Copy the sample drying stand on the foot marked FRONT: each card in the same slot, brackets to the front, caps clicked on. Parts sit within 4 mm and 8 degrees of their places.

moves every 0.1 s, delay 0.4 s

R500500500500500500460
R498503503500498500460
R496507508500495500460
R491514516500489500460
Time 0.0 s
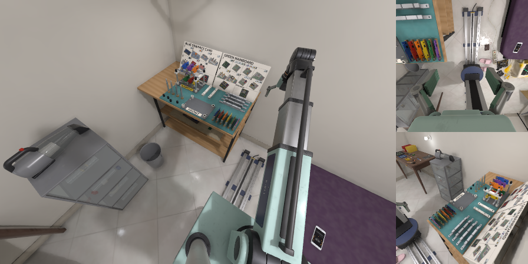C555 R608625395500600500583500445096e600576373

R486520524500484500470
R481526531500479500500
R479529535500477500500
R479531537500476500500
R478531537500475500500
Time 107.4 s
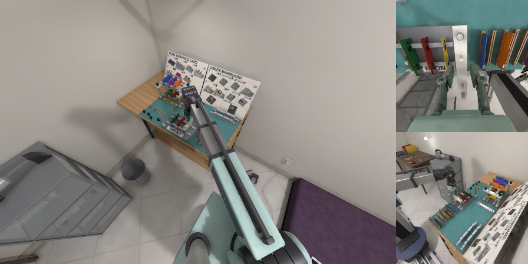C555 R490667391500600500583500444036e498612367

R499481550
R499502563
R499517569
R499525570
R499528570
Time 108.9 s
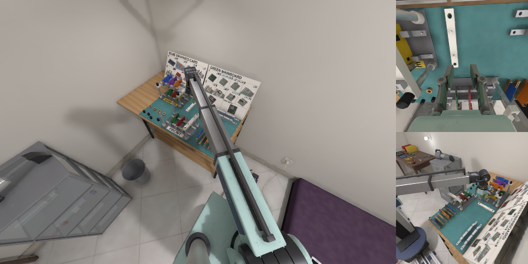C555 R490677453500600500583500444036e496620429

R500506501
hold
R500500500
hold
R500501500
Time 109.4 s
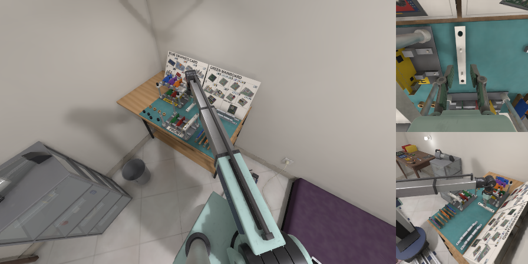C555 R490686460500600500583500444036e496628436

R500505500
R500510500
R499514500
R499516500
R499517500
R500517500
R500516500
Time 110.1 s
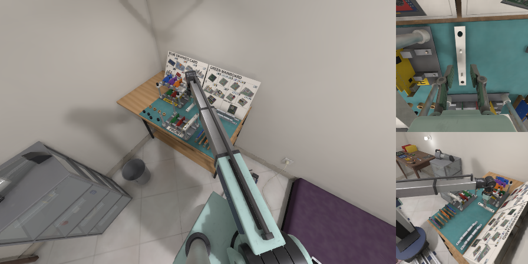C555 R490688460500600500583500444036e496630436

R500515500
R500510500
hold
hold
hold
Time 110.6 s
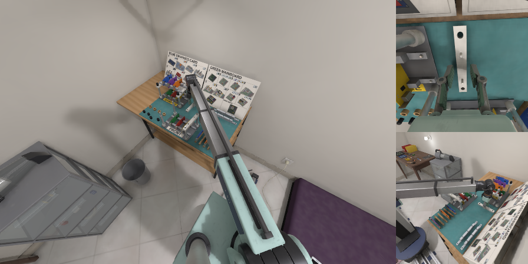C555 R490694460500600500583500444036e496636436

R500500500500500500464
hold
hold
hold
hold
hold
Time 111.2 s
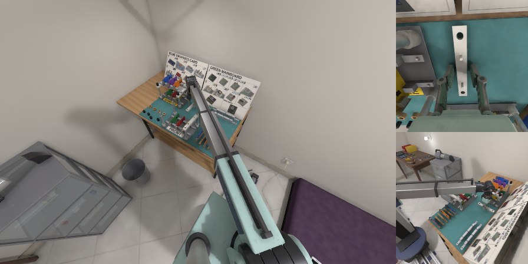C555 R490696460500600500583500444036e496637436

R500499500
R500491500
R499479500
R497461498
R494446495
R488438488
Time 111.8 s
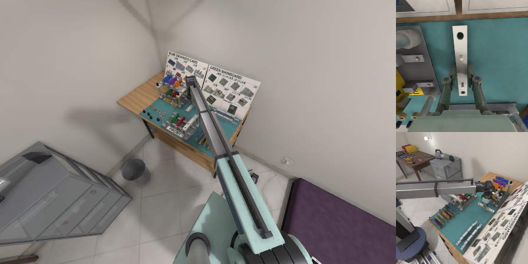C555 R490696460500600500583500444021e496637436

R480436482
R471442473
R463449467
R456459460
R453467457
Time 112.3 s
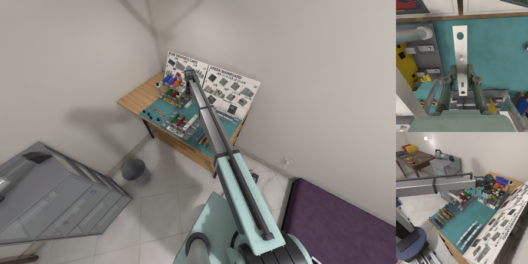C555 R487679458500600500583500444021e493619433

R450471455
R450474454
R448475454
R449479453
R453489457
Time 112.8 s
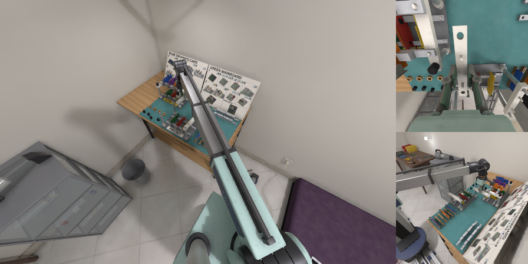C555 R469659442500600500583500444021e478604418

R460501463
R473511476
R485517487
R495515496
hold
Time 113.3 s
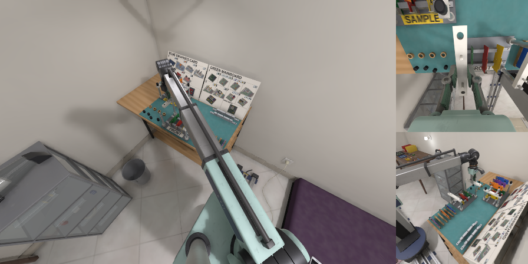C555 R449652424501600500583500444021e460598402

hold
hold
hold
hold
R500501500
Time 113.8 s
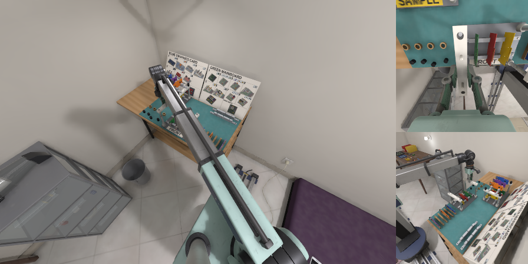C555 R445657421500600500583500444021e457602399

R500503500
R500505500
R500507500
R500507500
R500508500
R500507500
R500507500
R500507500
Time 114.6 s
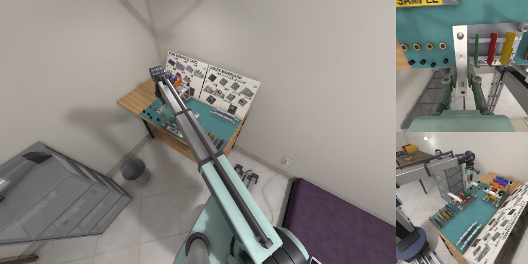C555 R446659421500600500583500444021e457604399

R500508500
R500508500
R500508500
R500508500
R500508500
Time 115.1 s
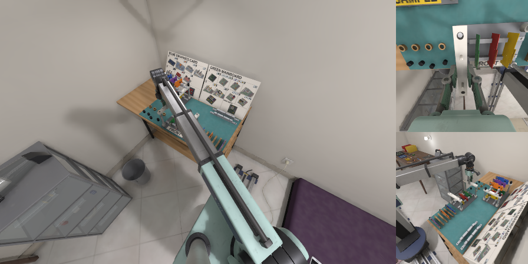C555 R446661421500600500583500444021e457607399

R500508500
R500507500
R500507500
hold
hold
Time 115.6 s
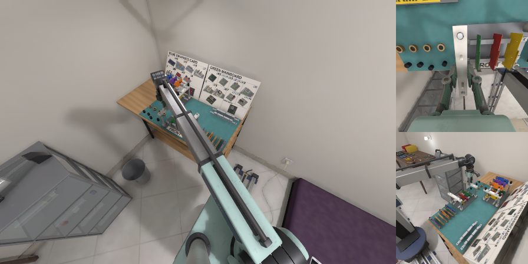C555 R446665421500600500583500444021e457610399

hold
R500502500500500500515
hold
hold
hold
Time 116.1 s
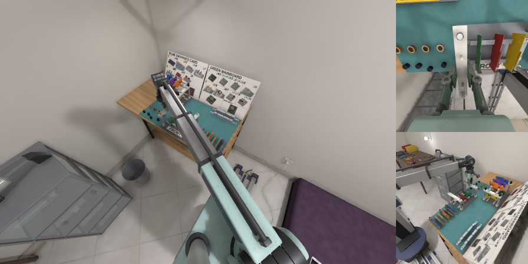C555 R445667421500600500583500444021e457611399

R500498500
R500491501
R499482500
R494470500
R485464499
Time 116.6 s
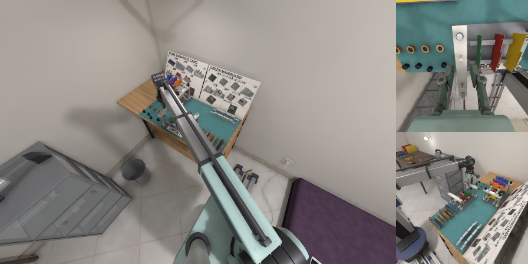C555 R446667421500600500583500444036e457611399

R468474499
R453493499
R448518499
R452537500
R464550500
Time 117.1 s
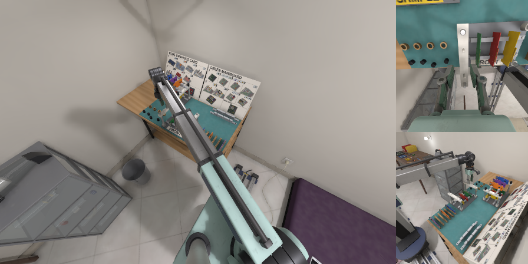C555 R442657421500600500583500444036e454602399

R476557500
R486558499
R493553500
R497541500
R499530500
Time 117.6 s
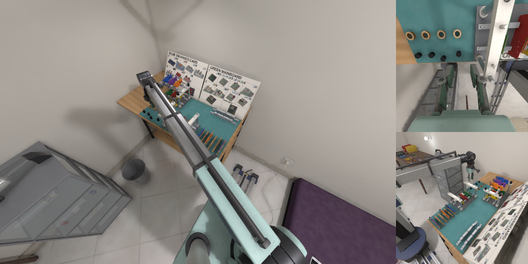C555 R424672421501600500583500444036e437614400

R500517500
hold
hold
hold
R500504500500500500494
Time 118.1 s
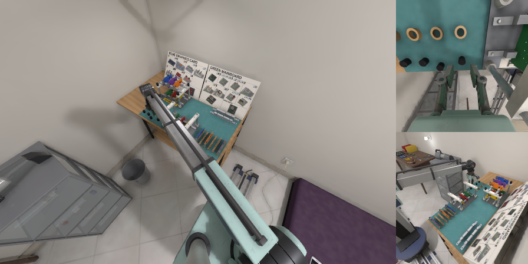C555 R422686421500600500583500444036e436628400

R500509500
R500513500
R500515500
R500515500
R500516500
R500515500
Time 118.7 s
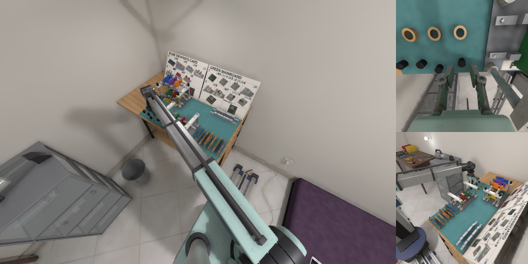C555 R422690421500600500583500444030e436631400

R500514500
R500509500
hold
hold
hold
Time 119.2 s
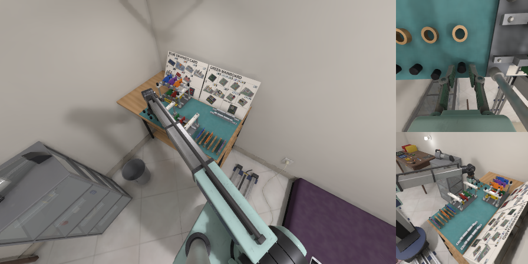C555 R422695421500600500583500444030e436636400

R500500500500500500487
hold
hold
hold
R500499500
R500490500500500500496
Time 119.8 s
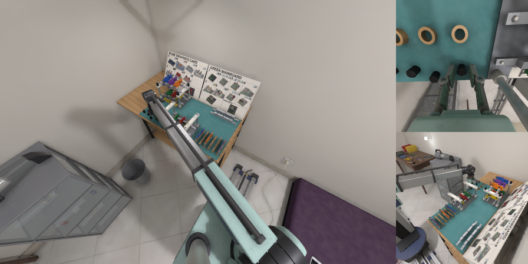C555 R422696421500600500583500444022e436637400

R500479500
R500460500
R500445500
R501434499
R504429497
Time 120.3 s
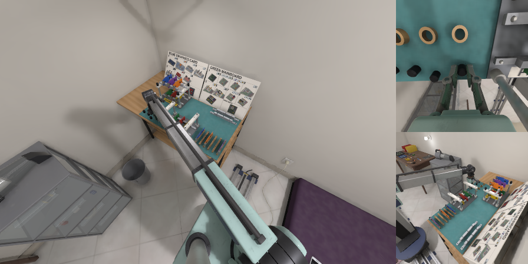C555 R422693421500600500583500444019e436635400

R512430491
R522435484
R534445475
R544457467
R552472461
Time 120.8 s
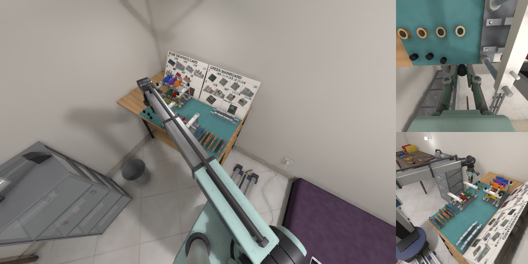C555 R423669420500600500583500444019e437613399

R556482457
R558489457
R559492456
R560494456
R559494456
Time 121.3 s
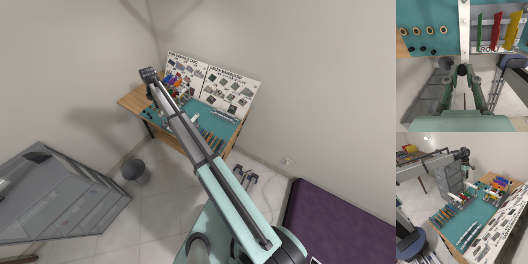C555 R440652407500600500583500444019e453598386

R560495456
R558498457
R553507461
R544516467
R529522478
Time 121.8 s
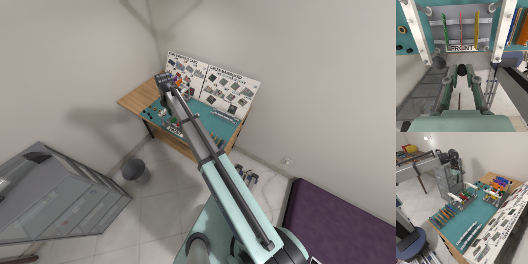C555 R464649389500600500583500444019e476596367

R515523489
R505516496
hold
R500503500
hold
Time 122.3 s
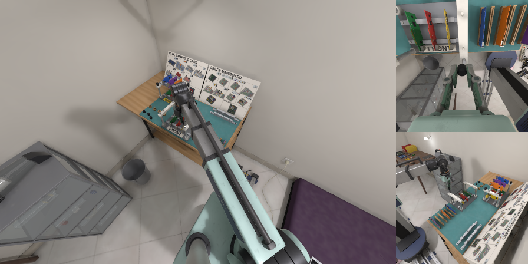C555 R481655377500600500583500444019e491601354

hold
R500501500500500500490
R500502501
R499504501
R499506501
R499507500
R500508500
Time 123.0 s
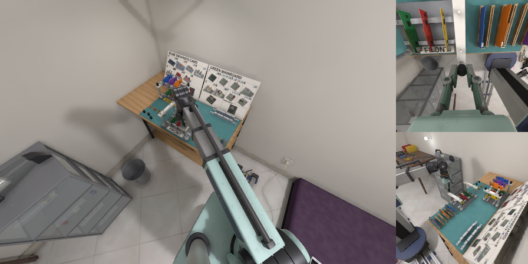C555 R481657376500600500583500444019e491603354

R500508500
R500508500
R500508500
R500508500
R500506500
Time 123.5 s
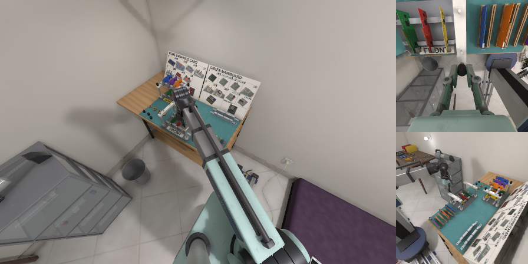C555 R481660377500600500583500444019e491605354

hold
hold
R500502500
R500506500
R500510500
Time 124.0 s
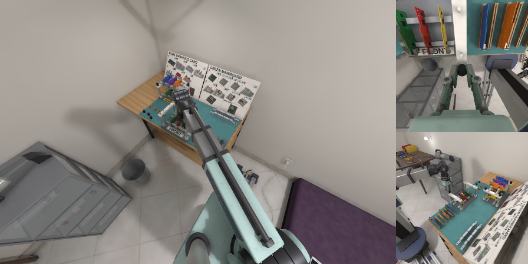C555 R481662377500600500583500444019e491608354

hold
R500510501
hold
hold
R500505501500500500511
R500501501
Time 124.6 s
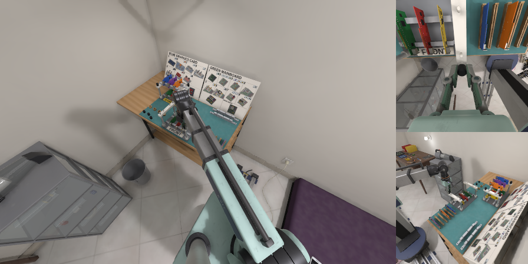C555 R481663377500600500583500444019e491608355

hold
R500494499
R500488499
R498480501
R491468506
R481462513
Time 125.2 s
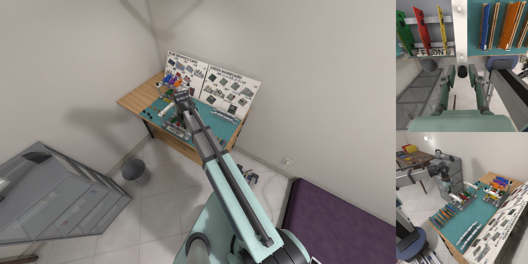C556 R479666374500600500584500445030e490611352

R465468523
R453481531
R445494536
R442503538
R442508538
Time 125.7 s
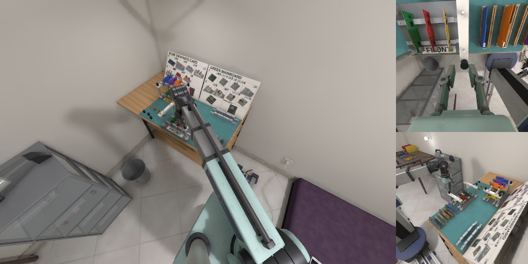C555 R477653379500600501583500444030e486598358

R442510538
R441511538500500501500
R441511538
R441510538
R442510538
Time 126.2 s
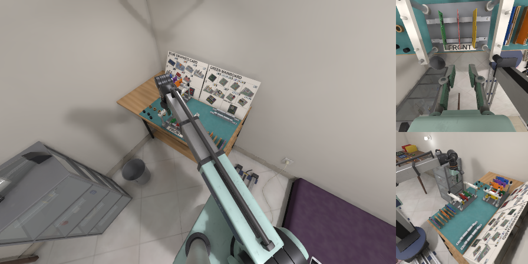C555 R453652395501600500583500444030e465598374

R442511538
R442514538
R445522536
R449531534
R457543528
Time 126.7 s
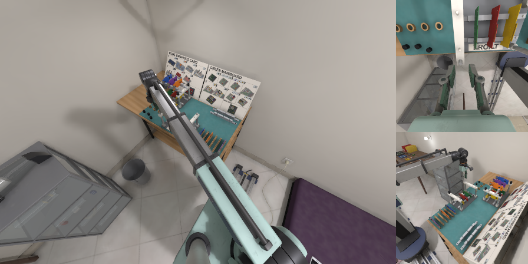C555 R432655409500600500583500444030e443601390

R467553522
R479556514
R488554508
R494544503
R498533501
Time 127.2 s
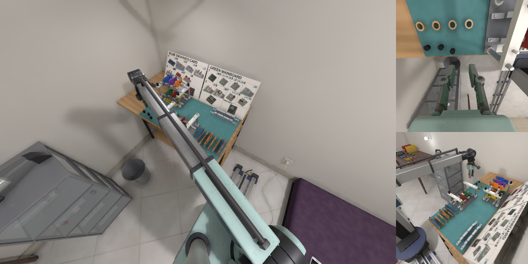C555 R411667423500600500583500444030e424613404

R499519500
hold
hold
hold
hold
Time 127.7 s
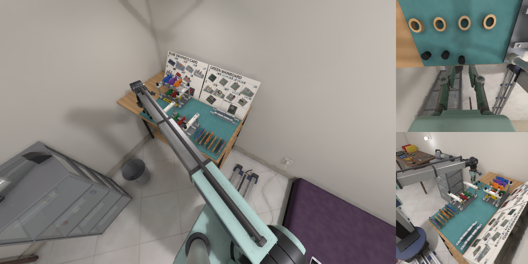C555 R407686426500600500583500444030e422628406

R500504500
R500509500
R500513500
R500515501
R500515500
R500515500
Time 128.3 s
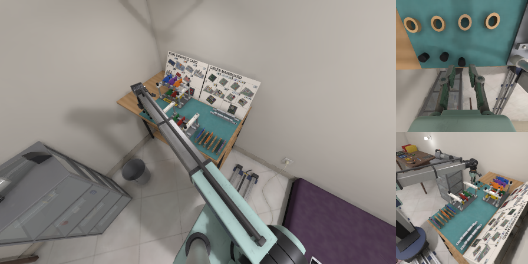C555 R407688426500600500583500444030e422630406

R500515500
R500514500
hold
R500505500
hold
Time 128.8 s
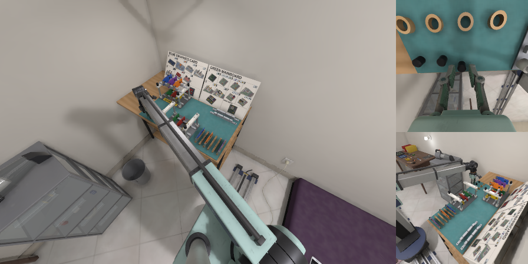C555 R407694426500600500583500444030e422635406

hold
hold
R500500500500500500487
hold
hold
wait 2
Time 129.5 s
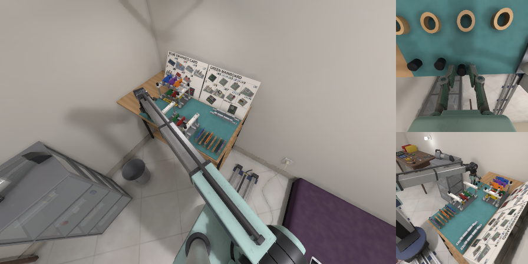C555 R407697426500600500583500444030e422638406

hold
R500498500500500500497
R500491500
R500480500
R500464500
R501449500
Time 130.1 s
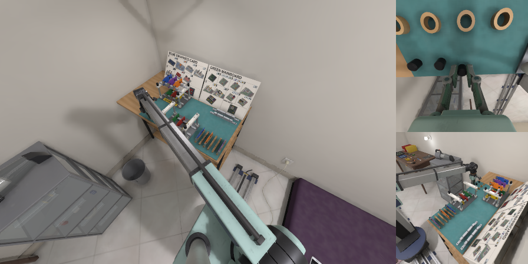C555 R407696426500600500583500444019e422638406

R505439499
R512435497
R524439494
R536445492
R548456490
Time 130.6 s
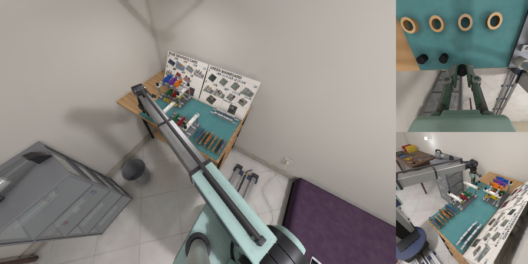C555 R407682426500600500583500444019e422624406

R557467488
R563477486
R566484485
R567488485
R568489485
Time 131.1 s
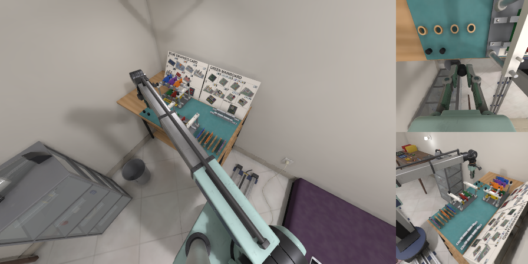C555 R422661423500600500583501444019e435605402

R568490484
R568490485
R567490485
R567489485
R568489485
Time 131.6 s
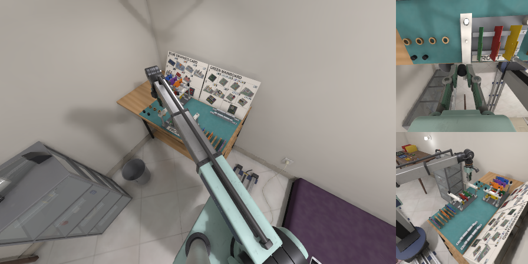C555 R446655417499600500583501444019e461601394

R568490484
R568493485
R567496485
R559505487
R548513489
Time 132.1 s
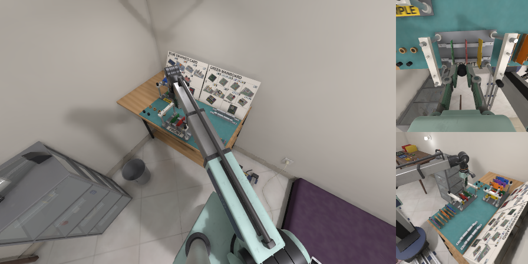C555 R476651410499600500583501444019e486597387

R531520493
R516521497
R505516499
hold
hold
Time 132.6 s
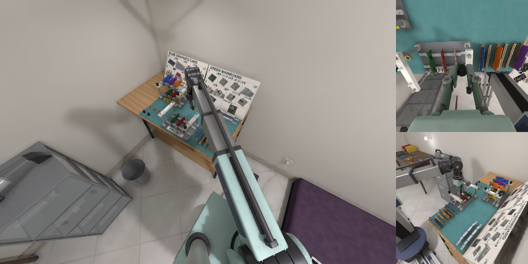C555 R497652405499600500583501444019e505599381

R500500500
hold
hold
R500501500500500500490
R500502501500500500490
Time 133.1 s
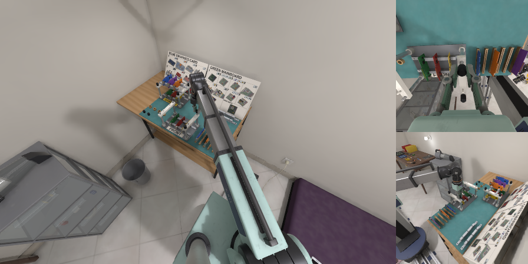C555 R500657405500600500583500444019e507603381

R500504501500500500491
R500506501
R500507501
R500508500
R500508500
R500508500
R500508500
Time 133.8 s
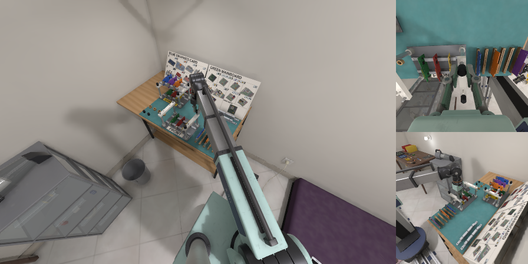C555 R500658405500600500583500444018e507604381

R500507500
R500506500
hold
hold
hold
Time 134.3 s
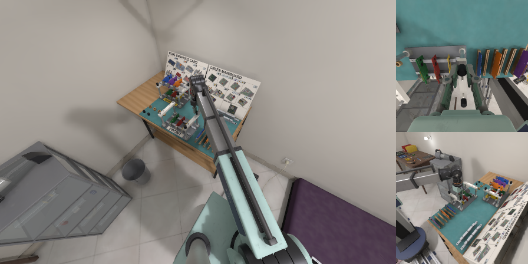C555 R500661405500600500583500444018e507607381

R500505500
R500509500
R500510500
hold
hold
R500505500499500500512
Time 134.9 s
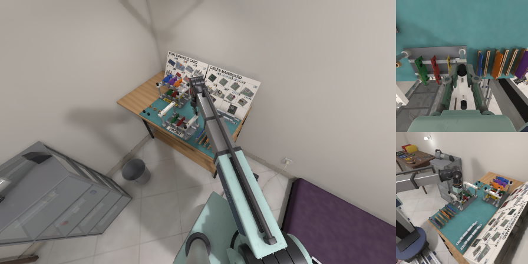C555 R500663405500600500583500444018e507608381

R500501501
hold
R500499500
R500489499
R499479500
R493465502
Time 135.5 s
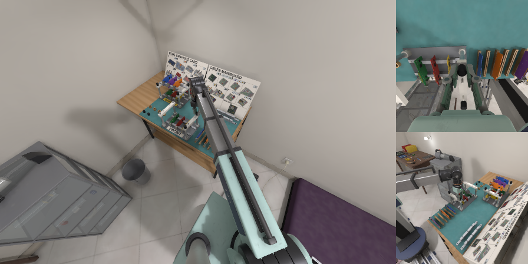C555 R500663405500600500583500444031e506608381

R483456505
R466461510
R450474515
R439492518
R434504520
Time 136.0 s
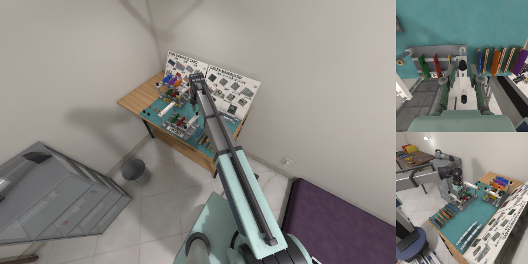C555 R497652406500600500583500444031e505600382

R433512520
R432515520
R433516520
R433516520
R433516520
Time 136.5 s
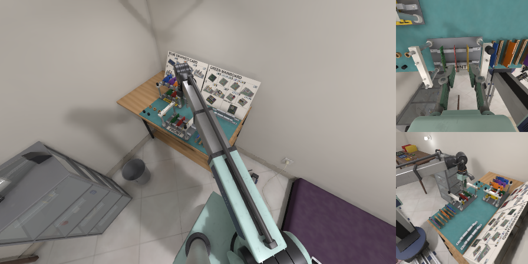C555 R476649412500600500583500444031e484596390

R433516519
R433516520
R433517519
R433516520
R434517520
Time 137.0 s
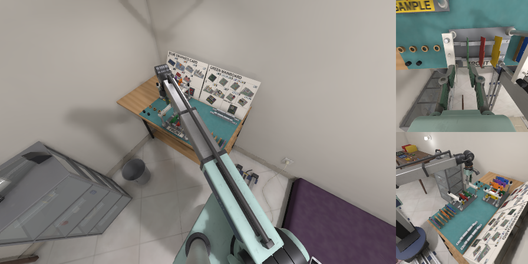C555 R448656421500600500583500444031e460601399

R435519520
R437524519
R441533517
R448541515
R461547511
